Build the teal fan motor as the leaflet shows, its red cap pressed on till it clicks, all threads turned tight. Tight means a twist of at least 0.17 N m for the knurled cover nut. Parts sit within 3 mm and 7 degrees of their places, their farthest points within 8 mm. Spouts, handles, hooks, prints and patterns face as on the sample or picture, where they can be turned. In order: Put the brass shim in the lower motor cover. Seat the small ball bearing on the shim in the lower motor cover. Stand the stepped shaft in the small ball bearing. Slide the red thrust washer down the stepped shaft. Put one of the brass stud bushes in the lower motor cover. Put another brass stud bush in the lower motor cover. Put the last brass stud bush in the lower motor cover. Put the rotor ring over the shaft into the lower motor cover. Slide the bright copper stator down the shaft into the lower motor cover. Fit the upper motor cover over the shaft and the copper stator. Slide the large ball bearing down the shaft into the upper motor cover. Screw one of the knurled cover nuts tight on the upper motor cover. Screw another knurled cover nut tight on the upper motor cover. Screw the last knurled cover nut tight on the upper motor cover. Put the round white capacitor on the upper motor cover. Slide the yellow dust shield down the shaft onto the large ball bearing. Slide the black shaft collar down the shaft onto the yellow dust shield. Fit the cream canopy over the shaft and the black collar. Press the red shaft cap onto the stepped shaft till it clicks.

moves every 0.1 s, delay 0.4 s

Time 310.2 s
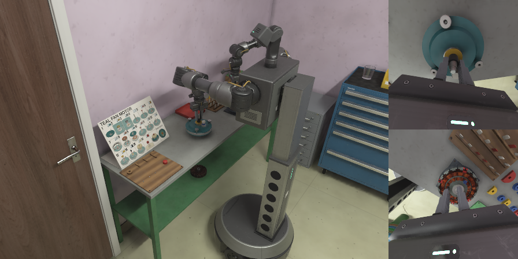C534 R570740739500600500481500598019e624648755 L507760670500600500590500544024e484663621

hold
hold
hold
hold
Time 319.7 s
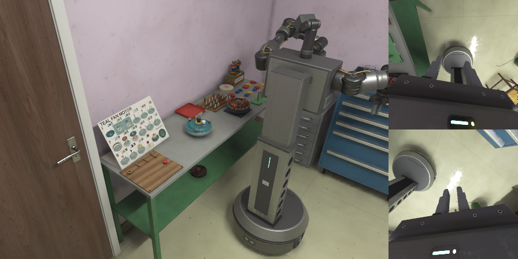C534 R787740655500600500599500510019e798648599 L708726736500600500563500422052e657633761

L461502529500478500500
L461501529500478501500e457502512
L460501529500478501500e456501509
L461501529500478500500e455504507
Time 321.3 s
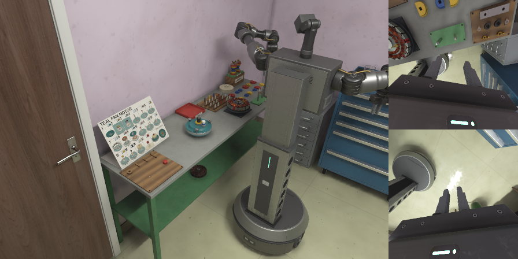C534 R786740654500600500599500510019e798648599 L640728786500600500590500543052e583643776

L461502530500478500500
L462502530500478500500
L462502529501478501500e491502496
L462501529501478501500
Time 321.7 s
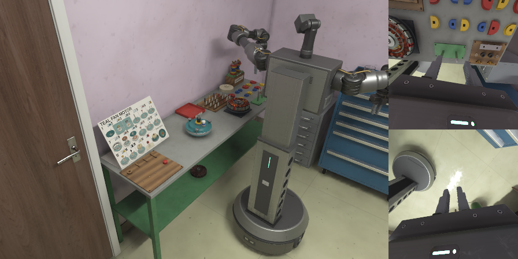C534 R786740654500600500599500510019e798648599 L623729798500600500571500571052e570646773

L461501529501478501500
L460502529500478501500
L461502530500478500500
L462502530501477500500
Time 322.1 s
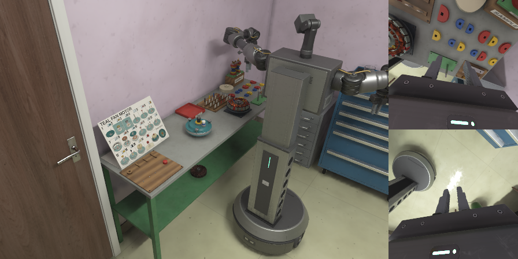C534 R786740654500600500599500510019e798648599 L606730811500600499543500590052e564649770

L463503529501477501500
L467507526501478501500
L472513523501480501500
L478526519500486501500
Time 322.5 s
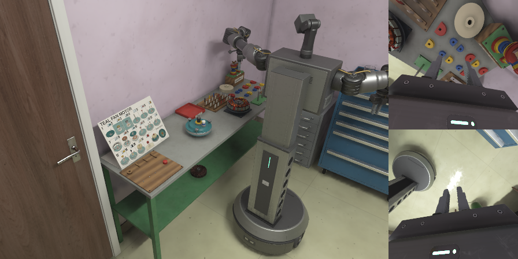C534 R786740654500600500599500510019e798648599 L589731823501600499512501599052e564651771

L484539514500493501500
L491548509
L496551504
L499550501
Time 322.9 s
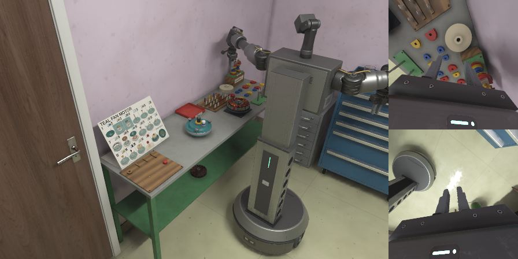C534 R786740654500600500599500510019e798648599 L574734834501600500479500598052e572654775

L500545500e508531498
L501534500e506524497
L501522500
L500510500
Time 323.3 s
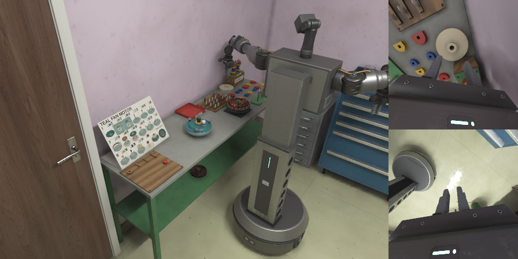C534 R786740655500600500599500510019e798648599 L569753838500600499473501596052e582669778

L500503500
hold
hold
L501503498
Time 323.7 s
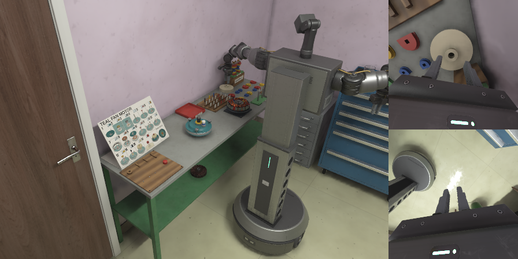C534 R786740655500600500599500510019e798648599 L569768838500600499473501596052e586680778

L501508496
L500514496
L500516497
L500515499
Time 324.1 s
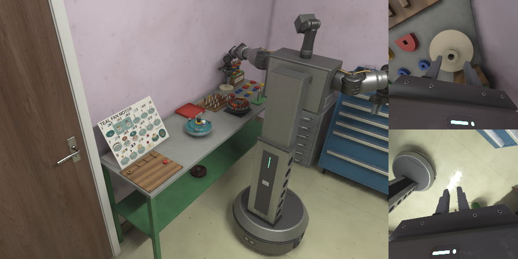C534 R786740654500600500599500510019e798648599 L570769838500600500473500596052e586680778

L501511500
L501506500
hold
hold
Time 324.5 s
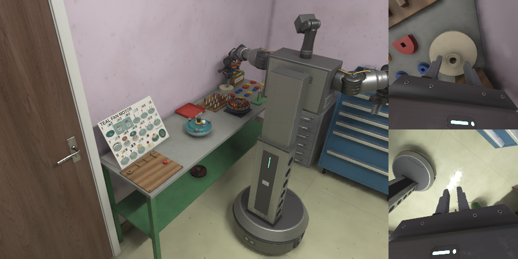C534 R786740654500600500599500510019e798648599 L570774836500600500473500596052e585683777

L499499500500500500477
hold
L500500500
hold
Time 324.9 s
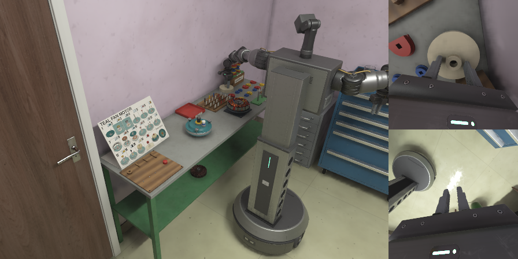C534 R786740654500600500599500510019e798648599 L570778836500600500473500596052e587686777

hold
hold
L500500500500500500492
hold
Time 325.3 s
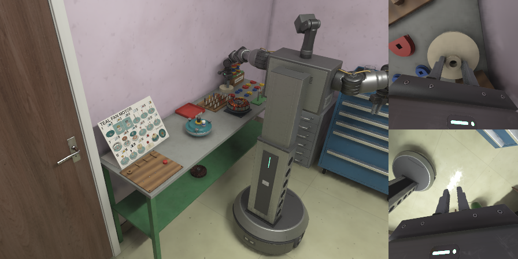C534 R786740654500600500599500510019e798648599 L570777837500600500473500596035e587686777

hold
L500492500
L500482500
L500468499
L501457498
L504449495
L510449491500501499500
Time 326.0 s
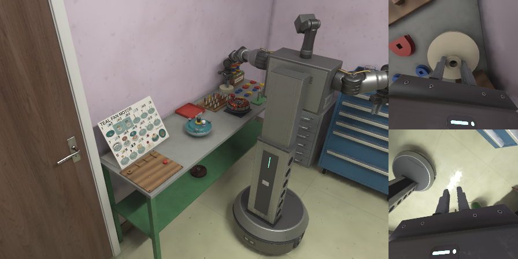C534 R786740655500600500599500510019e798648599 L570775837500600500473500596035e585683777

L520457483500505499500
L529467475499509500500
L537479469499511500500e472484488
L541489466500511500500e480491489
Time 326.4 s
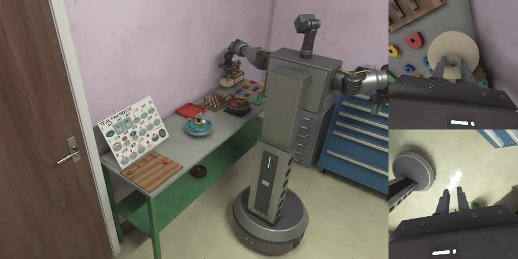C534 R786740654500600500599500510019e798648599 L571760836500600500473500596035e578670777

L543495465500511500500e489497494
L543497464499511500500e497500498
L543498464499511499500e501497500
L543499464499511499500e507494503
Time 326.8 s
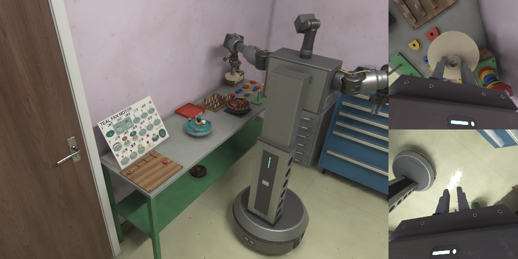C534 R786740654500600500599500510019e798648599 L584744825500600501486499599035e561658770

L544497464499511499500e511491505
L544497464499511500500
L543498464499511500500
L543498465498511500500
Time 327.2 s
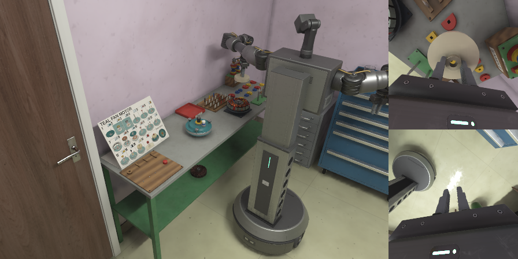C534 R786740654500600500599500510019e798648599 L600743812500600501500499600035e560658769

L543498465498511500500e532487512
L543498464499511500500e536483511
L544497463500511499500
L542497464499511500500
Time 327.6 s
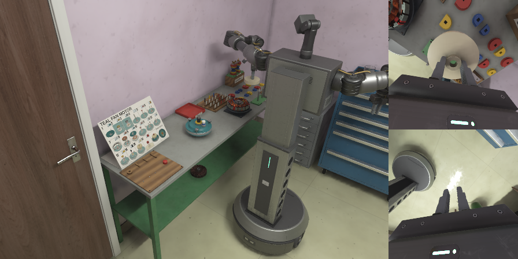C534 R786740654500600500599500510019e798648599 L618741797500600502517499599035e566655772

L543496464499511500500
L543498465499512500500
L542497466499511499500e549491503
L542497465499511500500
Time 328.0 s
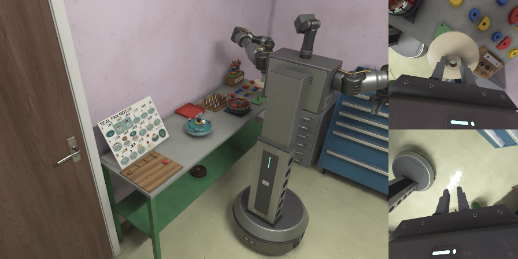C534 R786740654500600500599500510019e798648599 L637740782500600501533499595035e581650777

L542496465500511500500
L543497464500511500500
L542496465500511499500
L542496465499511499500
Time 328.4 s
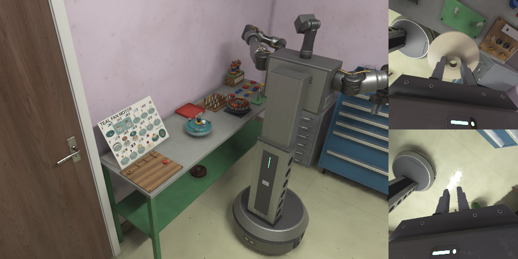C534 R786740655500600500599500510019e798648599 L655739767500600500548500588035e601647780

L542497466499511500500e552494484
L542497466500511500500
L542496465500511500500
L542496465500512500500
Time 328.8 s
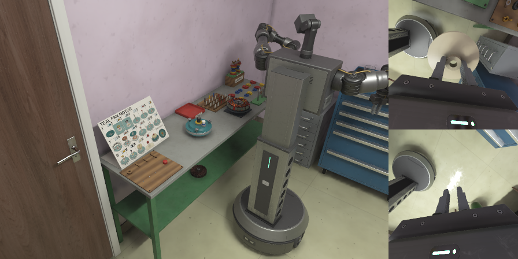C534 R787740654500600500599500510019e798648599 L673737752500600501562500579035e624645778

L542496465500512499500
L542496466500511499500
L541496466500510500500e541496468
L541497466500511500500e540495464
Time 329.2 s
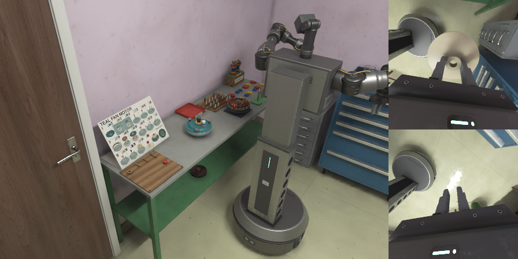C534 R786740654500600500599500510019e798648599 L692736738500600500574500567035e647643770

L543496465500512499500
L541497466500511499500
L536501470500509499500
L528507477500508499500
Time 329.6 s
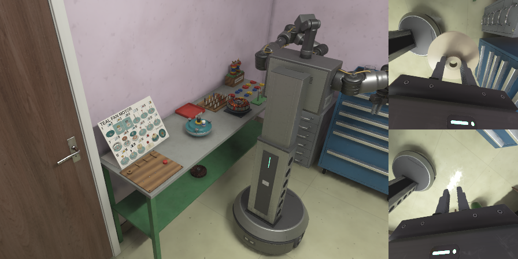C534 R786740654500600500599500510019e798648599 L710735723499600500584500554035e666643758

L516513487
L507515495
L501510499500500500500
hold
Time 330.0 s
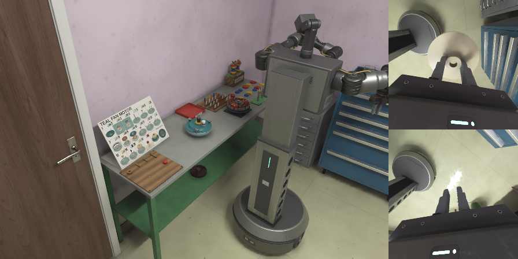C534 R787740654500600500599500510019e798648599 L727734709500600500592500540035e681642741

hold
hold
B499500500
B493500500
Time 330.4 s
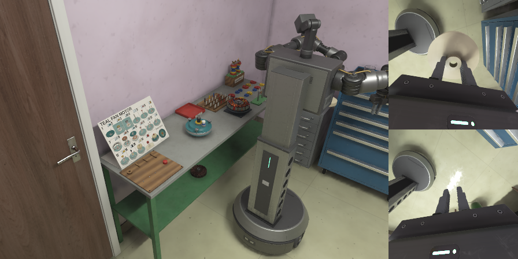C534 R787740654500600500599500510019e798648599 L732739705500600500593500536035e685647737

B481500500
B466500500
B454500500
B446500500
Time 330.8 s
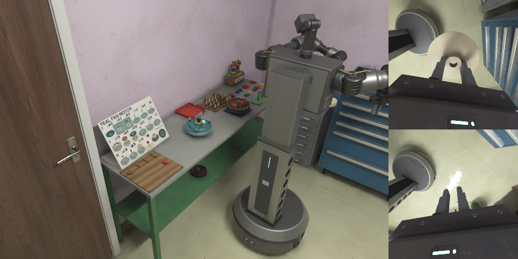C534 R786740654500600500599500510019e798648599 L732739705500600500593500536035e685647737

B442500500
B441500500
B443500500
B449500500
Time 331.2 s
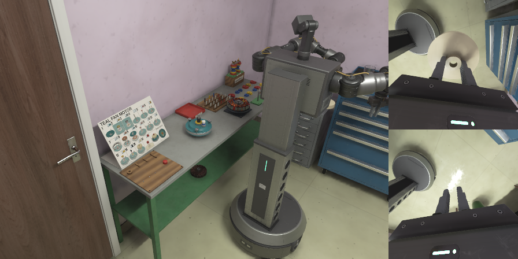C534 R778741645499600500599501510019e789648589 L724740696499600500593501536035e676647727

B457500500
B469500500
B482500500
B495500501
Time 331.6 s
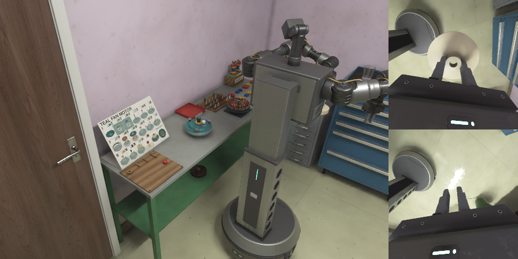C534 R761740625500600500599500510019e772648570 L706739675500600500593500536035e659647707

B501500505
B502500512
B501500519
B501500525
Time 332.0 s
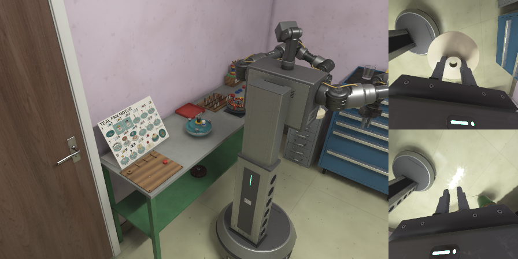C534 R750739613500600501599500510019e762648559 L696738664500600501593499536035e650647696

R497498500 B501500531
L499500501 B501500537
B502500543
B502500549
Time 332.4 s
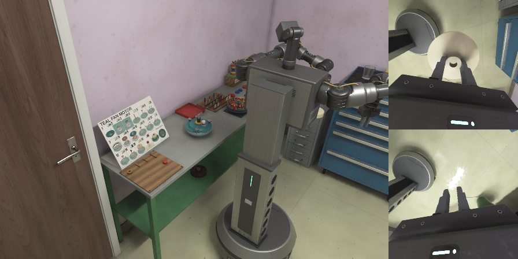C534 R751740619499600500599501513019e764648564 L695739668500600500592500539035e647647698

L499499501 B502500553
R498499500 B503500558
B503500562
B503500567
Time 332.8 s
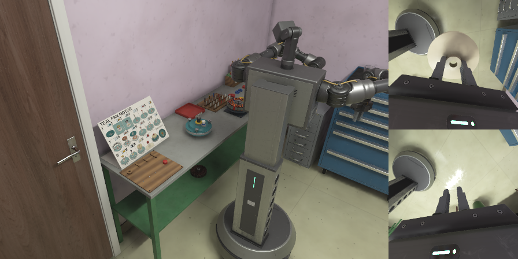C534 R747740635500600500597500524019e766648582 L686739677500600500587500549035e635647702

R500500501 B503500571
L499500500 B503500574
B503500576
B504500579
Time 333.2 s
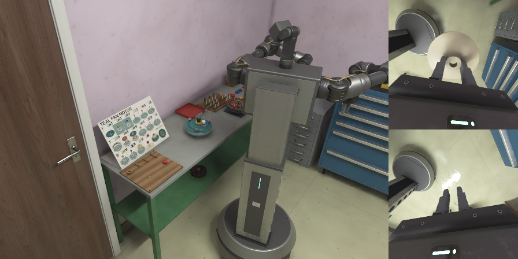C534 R737740660500600500591500541019e766648611 L670739691500600500577500564035e615646706

B504500581
B503500582
B503500583
B504500585
